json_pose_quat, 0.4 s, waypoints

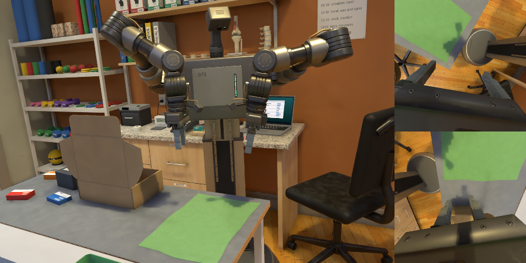R 440 -130 230, 0 0 -100, 99 -17 0, 40. L 424 112 218, -12 -20 -97, -99 7 11, 110. Base. Camera 1538 67 546, -96 -12 -24, -10 99 -7
{"right": {"position": [0.440, -0.130, 0.230], "rotation": [0.001, -0.764, -0.645, -0.001], "gripper": 0.040}, "left": {"position": [0.424, 0.112, 0.218], "rotation": [0.114, 0.682, -0.722, 0.033], "gripper": 0.110}, "base": [0.000, 0.000, 0.000]}

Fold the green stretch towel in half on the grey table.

{"right": {"position": [0.440, -0.129, 0.230]}, "left": {"position": [0.439, 0.131, 0.230], "rotation": [0.001, 0.643, -0.766, 0.000]}}
